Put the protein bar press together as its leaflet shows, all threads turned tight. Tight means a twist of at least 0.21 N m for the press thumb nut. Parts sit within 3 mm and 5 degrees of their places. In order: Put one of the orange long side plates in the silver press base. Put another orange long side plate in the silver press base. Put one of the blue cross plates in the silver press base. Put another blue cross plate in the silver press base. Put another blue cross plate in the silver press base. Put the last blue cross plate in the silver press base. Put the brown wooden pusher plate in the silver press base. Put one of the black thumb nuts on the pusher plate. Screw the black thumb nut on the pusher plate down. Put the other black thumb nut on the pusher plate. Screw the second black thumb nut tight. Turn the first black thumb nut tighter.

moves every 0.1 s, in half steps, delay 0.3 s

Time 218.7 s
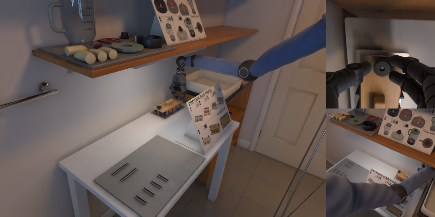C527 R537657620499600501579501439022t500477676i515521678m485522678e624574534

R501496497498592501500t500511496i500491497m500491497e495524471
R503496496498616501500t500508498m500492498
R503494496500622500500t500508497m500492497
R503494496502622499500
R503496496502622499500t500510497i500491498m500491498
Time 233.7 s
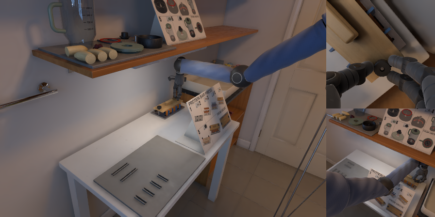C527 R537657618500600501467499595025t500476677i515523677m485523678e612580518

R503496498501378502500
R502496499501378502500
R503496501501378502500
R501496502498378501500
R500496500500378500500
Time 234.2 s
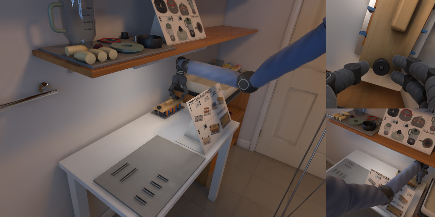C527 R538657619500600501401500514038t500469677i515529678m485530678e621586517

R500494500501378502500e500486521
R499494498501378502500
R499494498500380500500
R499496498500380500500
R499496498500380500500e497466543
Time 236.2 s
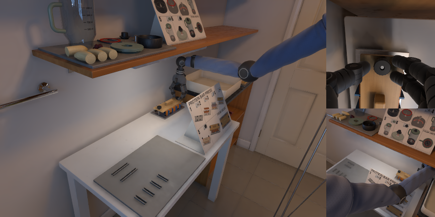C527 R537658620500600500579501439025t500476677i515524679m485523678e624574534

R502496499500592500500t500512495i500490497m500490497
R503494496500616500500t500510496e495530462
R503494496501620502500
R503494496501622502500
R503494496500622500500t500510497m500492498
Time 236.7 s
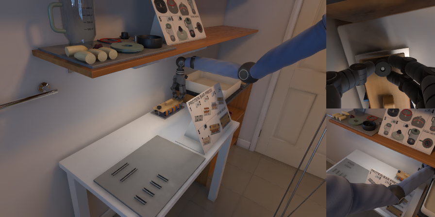C527 R537658620500600500546500411019t500480675i515521677m485521677e623579528

R503496496502622499500
R503494496502620499500
R502494495502620499500
R502496495500622500500
R502496495500622500500
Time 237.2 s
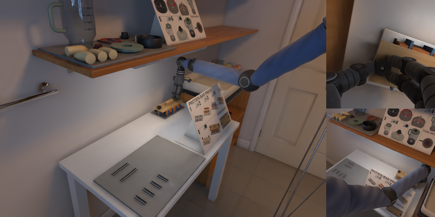C527 R538658620499600500441499419019t500479676i515521677m485520677e622585520

R500496496500620500500
R500496496499620498500
R500496496499620498500e462472505
R498496497500620500500
R498494497502620499500
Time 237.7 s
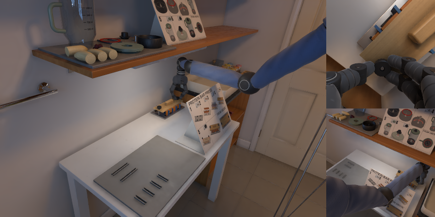C527 R538658619499600500401499515019t500479676i515520677m485520677e619585517

R498496497501622497500
R498496497499622498500e437442515
R497494499499622498500
R497494499499612498500
R499494498501570497500
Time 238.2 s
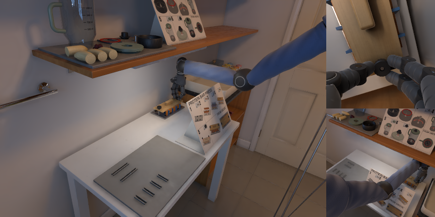C527 R538658619498600500468499595019t500479676i515520677m485520677e609578517

R501494497501528497500
hold
hold
Rt500509497i500495498m500495498
R502492499502492499500t500503499i500498499m500498499
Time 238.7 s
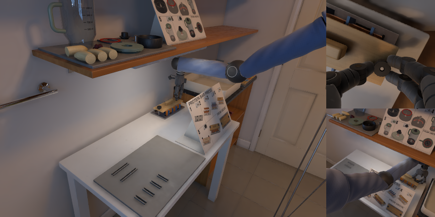C527 R537658619499600500533500595019t500479676i515520677m485520677e601571518

R502492499502454499500t500499500i500501500m500501500
R502492499502414499500t500498500i500502500m500502500
R504494500500392500500t500497500i500503500m500503500
R506494499501388502500t500496500i500504500m500504500
R507494501501388502500t500493500i500507500m500507500
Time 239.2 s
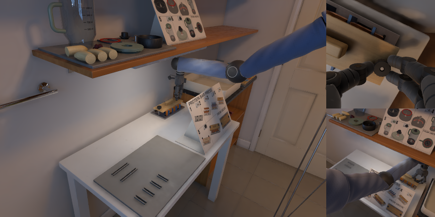C527 R537658619500600500512500599022t500477676i515521678m485521678e605574518

R506496499501388502500
R504496500501388502500
R502496499501388502500
R503496501501388502500
R503496501501388502500
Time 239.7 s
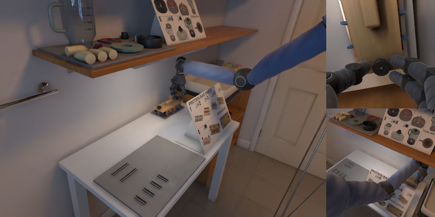C527 R538657619500600500423500564036t500470677i515528677m485528678e617583517

R503498501500388500500
R502496499500388500500
R500494500501388502500
R500496500499388503500
R500494500498390501500
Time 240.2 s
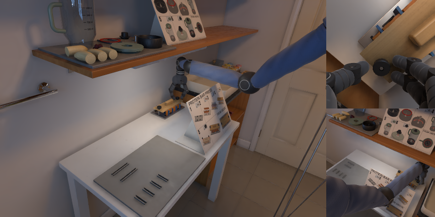C527 R538658619501600501405501469038t500469677i515529678m485529678e622585519

R499494498500390500500e497480527
R499496498500390500500
R501496497500390500500
R501494497501390502500
R500496496498398501500
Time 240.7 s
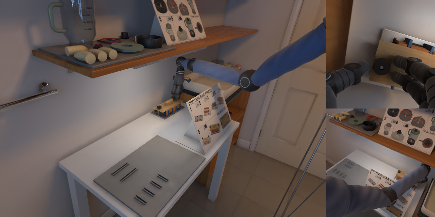C527 R537658620500600501476501403038t500469677i515529678m485529678e623583523

R501494497498436501500
R501494497498476501500
hold
hold
Rt500504500i500497500m500497500
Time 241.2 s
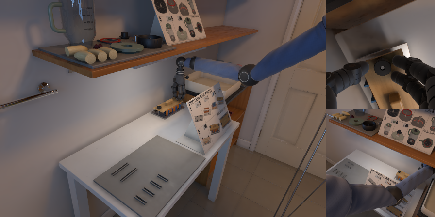C527 R537658620500600501552501414038t500469677i515529678m485529678e624578530

Rt500512500i500489500m500489500
R502496499t500512500
Rt500512500i500489500m500489500
Rt500502499i500499500m500500499
Rt500508496i500494497m500495497
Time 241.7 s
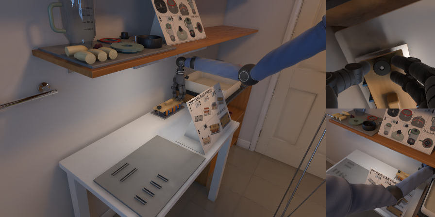C527 R537658620499600500552501415025t500476677i515523678m485524678e624578530

Rt500515492i500488494m500490495
Rt500518491i500485494m500487495
Rt500517492i500486495
Rt500518493i500485495m500486496
R502492495500506500500
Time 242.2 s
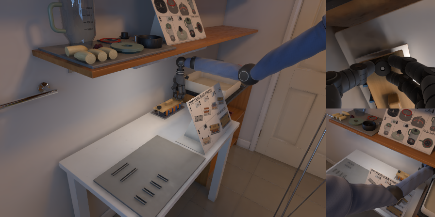C527 R537658620500600500552501414018t500480675i515521677m485520677e624578530

R503492496500544500500
R503494496501584502500
R503494496501606502500e495520471
R503494496500612500500
R503494496500612500500
R503494496500612500500
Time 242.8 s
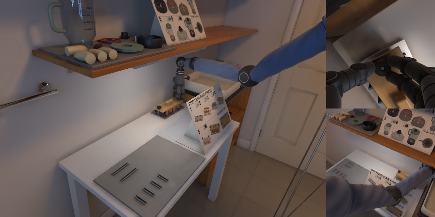C527 R537658620499600500514500401018t500480676i515520677m485520677e623582525

R502494495500610500500
R502494495502610499500
R500494496502610499500
R500494496500612500500
R500492496500612500500
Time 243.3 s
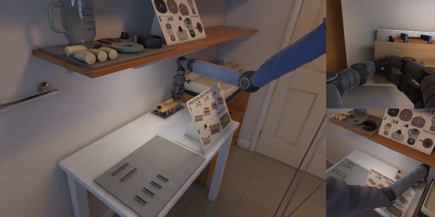C527 R538658620499600499424499435018t500480676i515520677m485520678e622585519

R500494496500612500500
R498494497500610500500e464474506
R498492497500610500500
R498492497499612498500
R498492497499606498500
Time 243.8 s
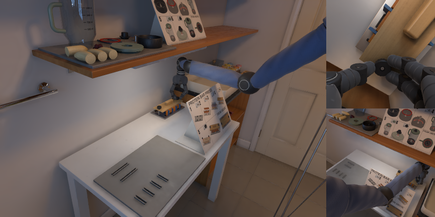C527 R538658619499600500402499519018t500480676i515520677m485520678e620585517

R499494498501568497500
hold
R503492501502506499500i500491496m500484494
hold
hold
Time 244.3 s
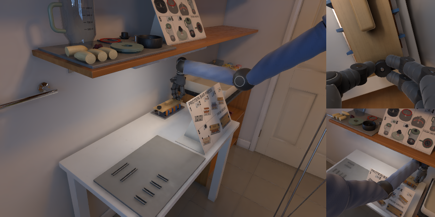C527 R537658618499600500453499588017t500480676i515517677m485521678e612580517

R503494501500544500500
R503494501500578500500
R503492501500562500500
R505492502500526500500i500494498m500482493
Rt500519492i500494498m500480493
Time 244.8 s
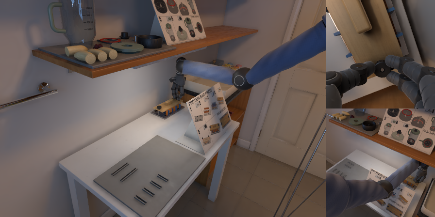C527 R537658618499600500472499596017t500480676i515516676m485522678e609578517

hold
Rt500515495i500496499m500484495
Rt500505498i500499499m500494498
R508490502t500499500i500501500m500501500
Rt500498500i500502500m500502500
R510488501t500497500i500504500m500503500
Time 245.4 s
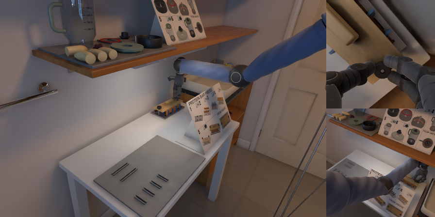C527 R536658618499600500489500599017t500479676i515515677m485524678e607577517

R510488501502502499500t500496500i500505500m500504500
R508486502t500489500i500516500m500509499
R506474499t500489500i500517500m500506500
R500460496500496500500t500493500
R488460482500468500500i500505501
R475470464499434498500i500500501
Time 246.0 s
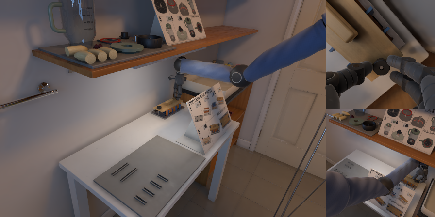C527 R538656619499600501491499600035t500471677i515525677m485531678e609577518

R465482451499408498500i500498501
R462490448500394500500
R464496447500386500500
R466496451500384500500
R467496454501384502500
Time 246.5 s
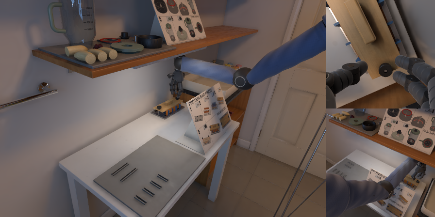C527 R532649611500600500444500583045t500466677i515533678m485533678e614583515

R467496454499384503500
R467498454498384501500
R467496457498386501500
R468496456500386500500
R467496454501386502500
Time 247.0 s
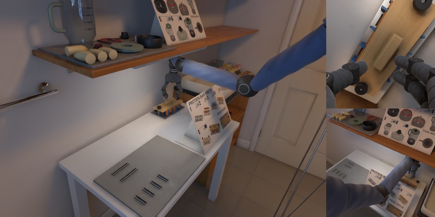C527 R523649600500600501400500494044t500466677i515533678m485533678e616588509

R468496456498388501500
R467496454498388501500
R463494450498386501500e475488491
R461496446498390501500e474488490
R465496449500406500500e473484497
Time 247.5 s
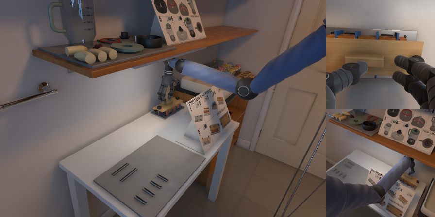C527 R515649590501600501445501416044t500466677i515533678m485533678e614589505

R471498457500426500500e476484502
R483502473498454501500e482486505
R490506487498480501500
hold
hold
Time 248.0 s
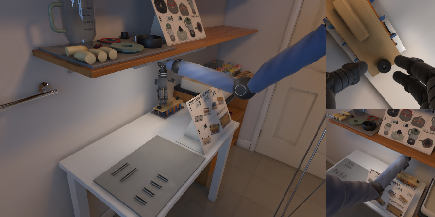C527 R505650577500600501536500407044t500466677i515533678m485533678e608587502

R503496496
R503496496500500500500
hold
hold
hold
R502498499
